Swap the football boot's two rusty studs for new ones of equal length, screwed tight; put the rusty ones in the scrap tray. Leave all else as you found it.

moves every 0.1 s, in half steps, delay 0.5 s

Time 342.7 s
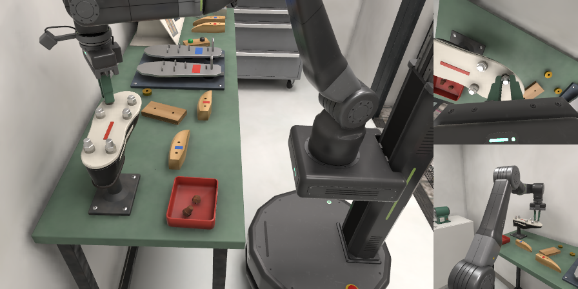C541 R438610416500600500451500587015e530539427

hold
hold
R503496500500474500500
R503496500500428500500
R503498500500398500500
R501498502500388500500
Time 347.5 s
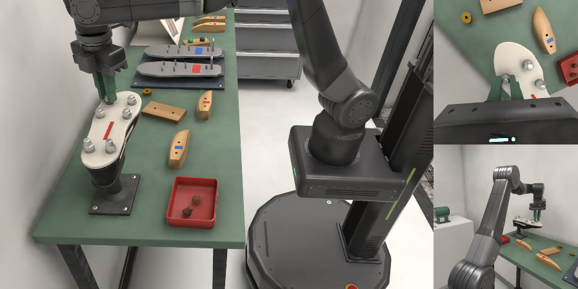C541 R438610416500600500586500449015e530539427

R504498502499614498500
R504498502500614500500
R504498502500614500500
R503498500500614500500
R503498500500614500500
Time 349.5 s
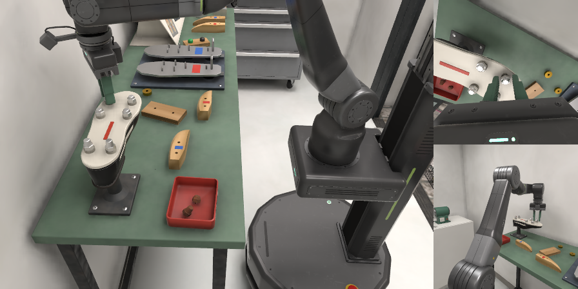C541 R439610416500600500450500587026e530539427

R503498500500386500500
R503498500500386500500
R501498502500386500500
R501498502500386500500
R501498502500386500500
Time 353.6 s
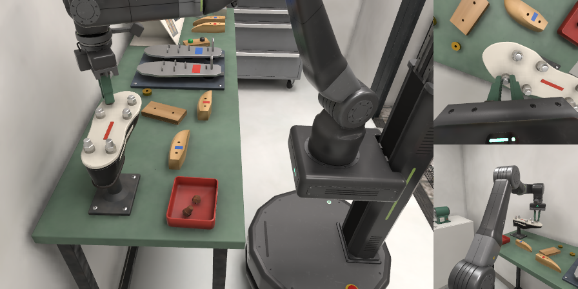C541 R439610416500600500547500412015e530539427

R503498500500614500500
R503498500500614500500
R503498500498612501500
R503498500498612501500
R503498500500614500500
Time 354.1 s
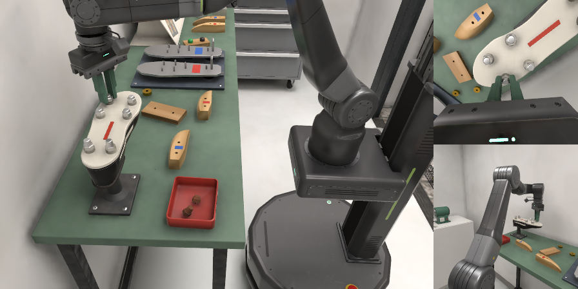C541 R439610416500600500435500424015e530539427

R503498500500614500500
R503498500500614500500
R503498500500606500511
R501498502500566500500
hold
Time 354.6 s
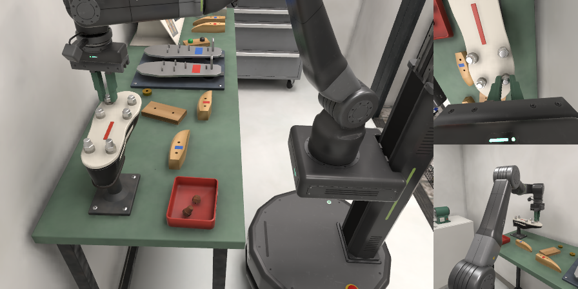C541 R439611416500600500403500522015e530539427

R501498502498504501500
hold
R504498502
R503498500500492500500
R503498500500450500500
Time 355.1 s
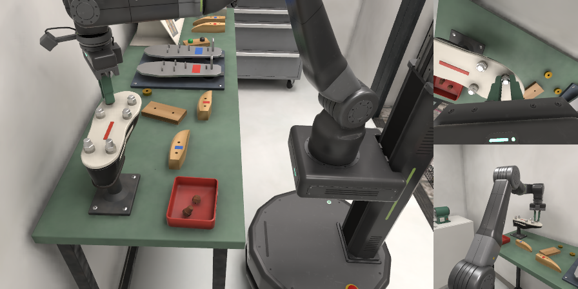C541 R439611416500600500451500587017e530539427

R501498502500408500500
R501498502500390500500
R503500500501386502500
R503500500501386502500
R503498500500386500500
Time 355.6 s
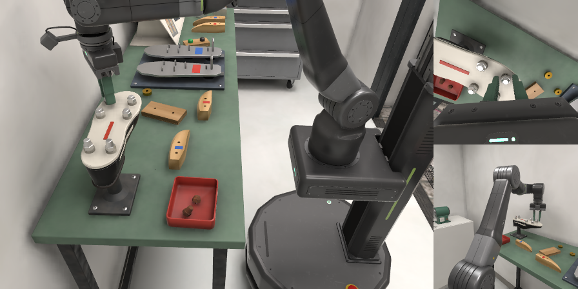C541 R439610416500600499450500587026e530539427

R501498502500386500500
R501498502500386500500
R501498502500386500500
R503498500500386500500
R503498500500386500500
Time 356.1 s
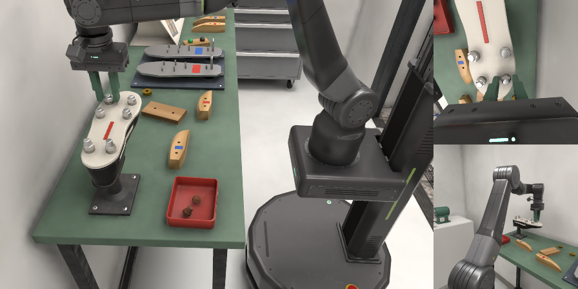C541 R439611416500600500400500494026e530539427

R503498500500386500500
R501498502500388500500
R502498503500388500500
R502498503501386502500
R503498500501386502500
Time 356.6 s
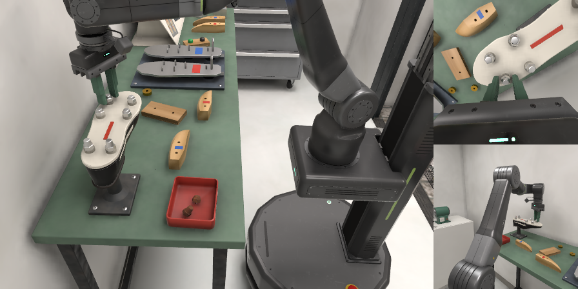C541 R439611416500600500459500409026e530539427

R502498499500386500500
R501500502500386500500
R501500502500386500500
R503498500500386500500
R503498500500386500500
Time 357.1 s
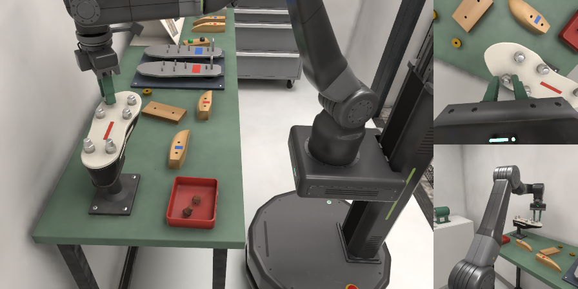C541 R439610417500600500553500415026e530539427

R503498500501386502500
R501498502501386502500
R501498502500394500473
R501498502500434500500
hold
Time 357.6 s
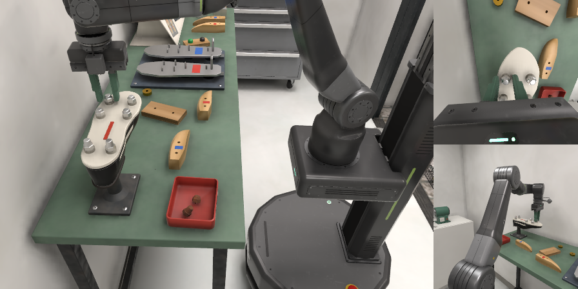C541 R439611416500600500600500508026e530539427

hold
hold
hold
hold
hold
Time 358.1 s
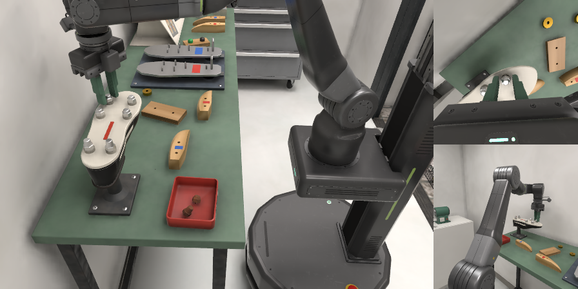C541 R438610416500600500552500586026e530539427

R503498500500548500500
R503498500498596501500
R503498500498612501500
R503498500499614498500
R503498500499614498500
R503498500500614500500
R503498500500614500500
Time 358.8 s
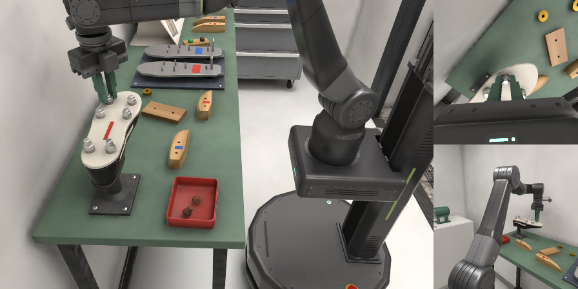C541 R438610416500600500564500577015e530539427

R503498500500614500500
R503498500500614500500
R503498500500614500500
R501498502500614500500
R501498502498614501500
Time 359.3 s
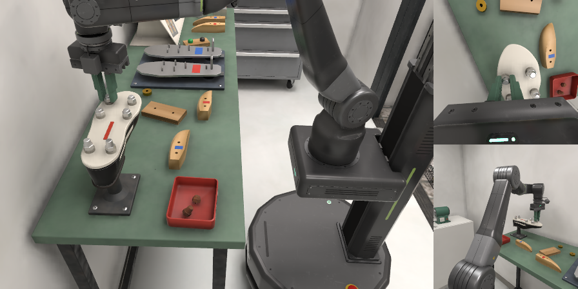C541 R439610416500600500595500469015e530539427

R501498502498614501500
R501498502500614500500
R501498502500614500500
R501498502500614500500
R501498502500614500500
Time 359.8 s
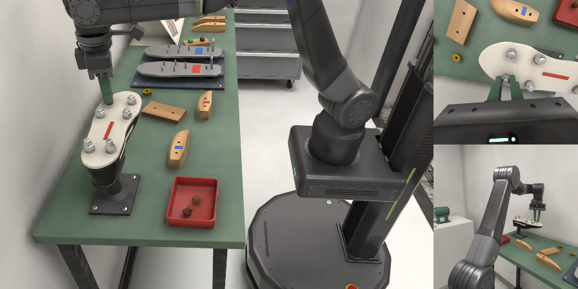C541 R439611416500600500516500401015e530539427

R501498502500614500500
R502498503500614500500
R502498503500614500500
R502498503500614500500
R504498502500614500500
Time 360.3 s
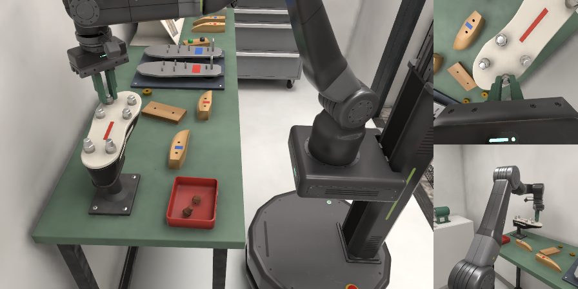C541 R439611416500600500420500440015e530539427

R504498502500614500500
R504498502500606500511
R504498502500564500500
R504498502500522500500
hold
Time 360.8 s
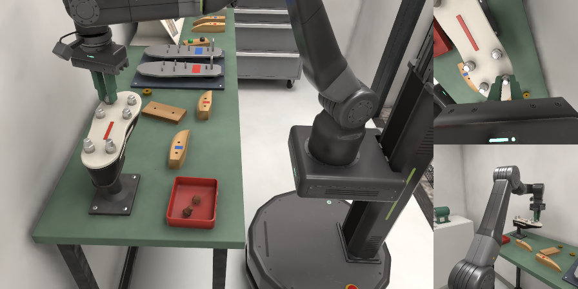C541 R439611416500600500410500543015e530539427

hold
hold
R501500502500492500500
R501500502500452500500
R501498502500412500500
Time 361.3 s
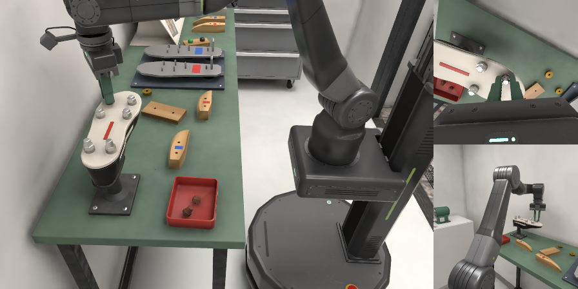C541 R439611416500600500452500588025e530539427

R503498500500394500500
R503498500500390500500
R503498500500390500500
R501498502500392500500
R501498502500392500500
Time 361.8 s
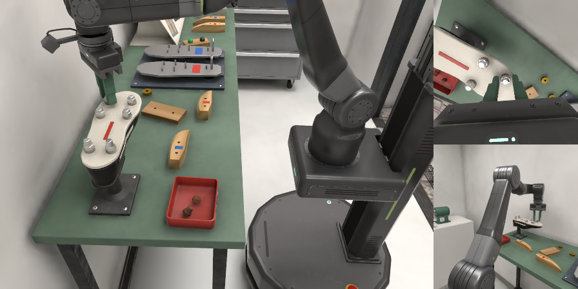C541 R439611417500600500439500579026e530539428

R503498500500390500500
R503498500500390500500
R501498502500390500500
R501500502498392501500
R503500500498392501500
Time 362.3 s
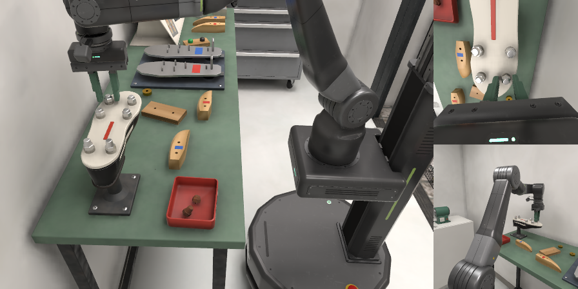C541 R439611417500600500402500478026e530539427

R503498500500390500500
R503498500501390502500
R501498502501392502500
R501498502500392500500
R501498502500390500500
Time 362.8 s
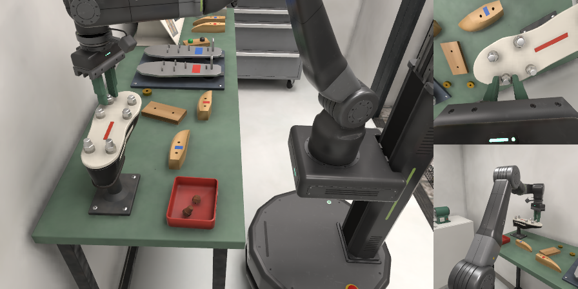C541 R439611417500600500460500408026e530539427

R503498500500390500500
R503498500500390500500
R503498500501398502473
R501498502501438502500
R503498500500480500500
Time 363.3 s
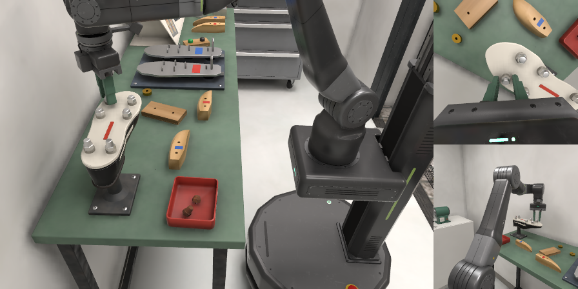C541 R439611416500600500568500426026e530539427

hold
R503500500500500500500
hold
hold
R503500500500546500500
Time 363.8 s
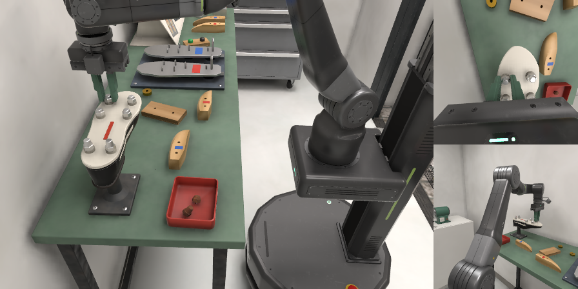C541 R439611416500600500600500498016e530539427

R503500500500592500500
R503500500500608500500
R503500500500608500500
R503500500500608500500
R501500502500608500500
R501500502498608501500
R501500502498608501500
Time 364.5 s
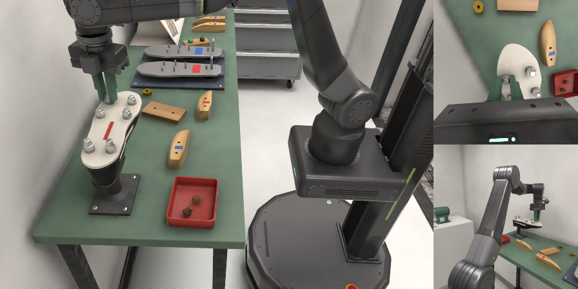C541 R439611416500600500593500464015e530539427

R501500502500608500500
R501500502500608500500
R501500502498608501500
R501500502498608501500
R501500502500608500500
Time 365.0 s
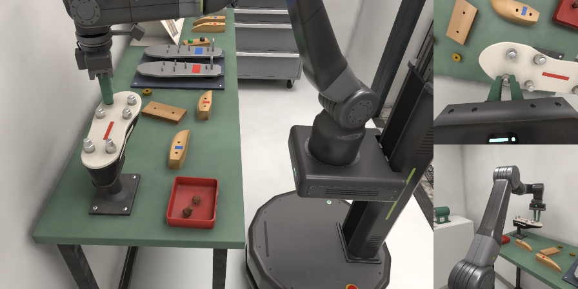C541 R439611416500600500517500401015e530539427

R501500502500608500500
R502500503500608500500
R502500503500606500500
R502500503500592500500
R502500503500574500500
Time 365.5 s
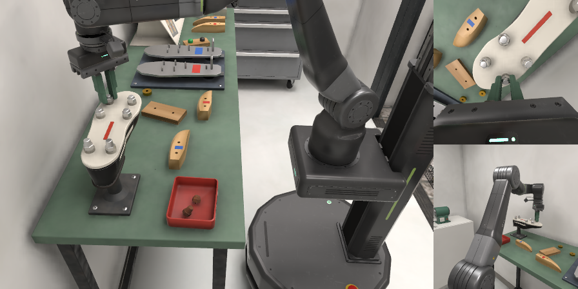C541 R439611416500600500431500428015e530539427

R504500502500554500500
R504500502500538500500
R503500500500530500500
R503500500500524500500
R501500502500514500500
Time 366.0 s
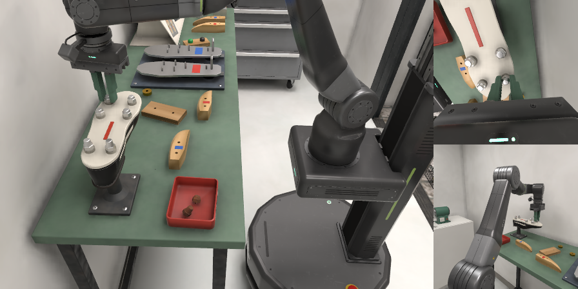C541 R439611416500600500404500527015e530539427

hold
hold
R501500502500502500510
hold
hold
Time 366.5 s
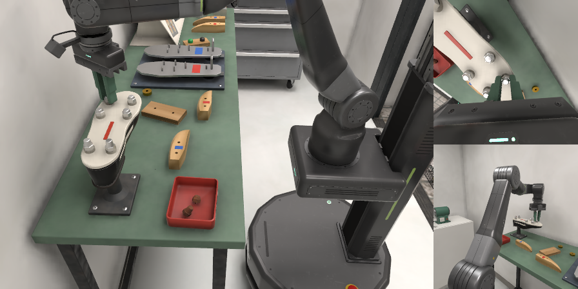C541 R439611416500600500419500558016e530539427

hold
R503498500
hold
R503486500
R501468502
R509446503498500504508
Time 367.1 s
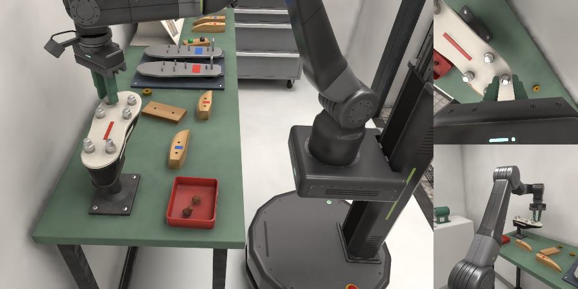C541 R438611416500600500420500560026e530539427

R526430506496500512500
R546432510493500522524
R561448514491500528500
R569464515490498531539
R572472516488498532500
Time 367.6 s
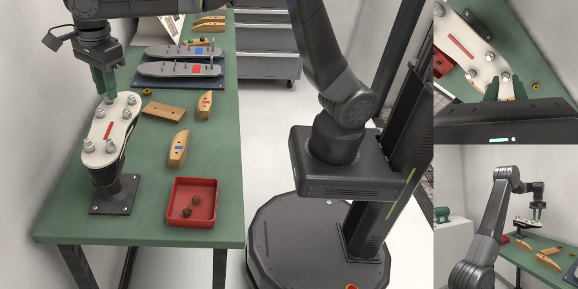C541 R439606416500600500420500560026e530539427

R572478516488498532516
R572484516490498534500
R569486515488498532514
R568486514488498532500
R561490514491498528510
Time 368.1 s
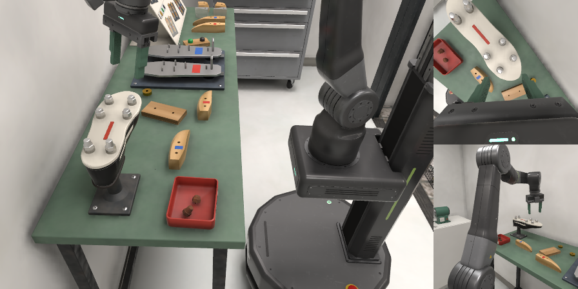C541 R451593419479598494421487560065e555526434

R554492511492498523500
R540494509493498517505
R529496507495500513500
R517498503497500509500
R507500500
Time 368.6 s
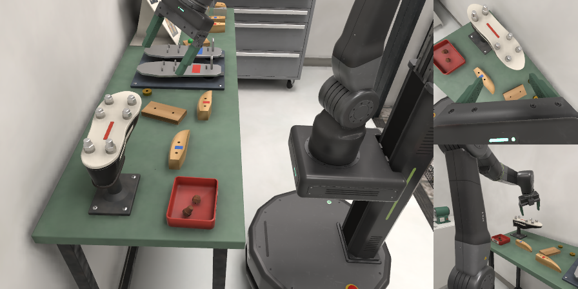C541 R472588423447583482428467561104e589519445

hold
hold
hold
hold
hold
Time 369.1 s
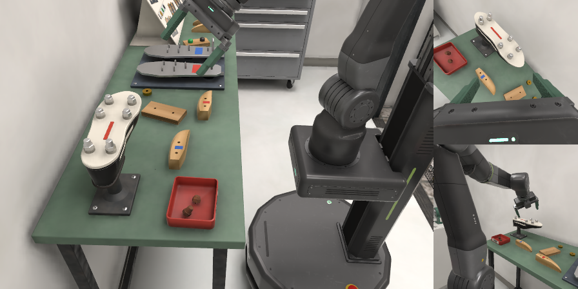C541 R481587425436574478432460562110e606520451

R498500501
R497500500
hold
R500500500
hold
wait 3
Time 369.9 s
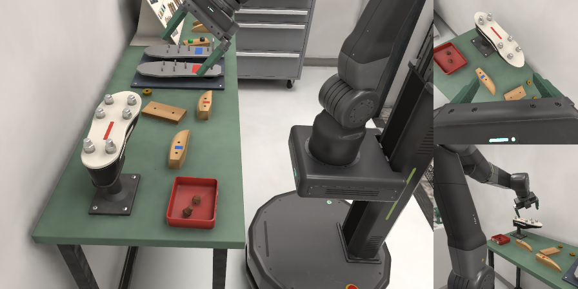C541 R480587425436574478432461562110e606520451

hold
hold
hold
hold
hold
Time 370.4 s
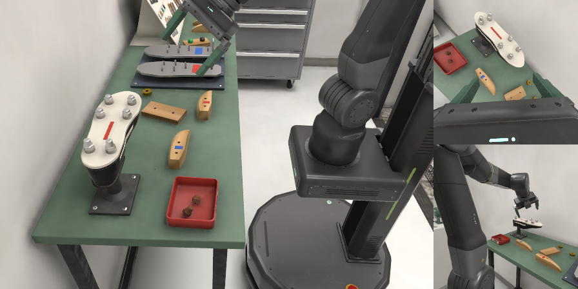C541 R480587424436574478432461562110e606520451

hold
hold
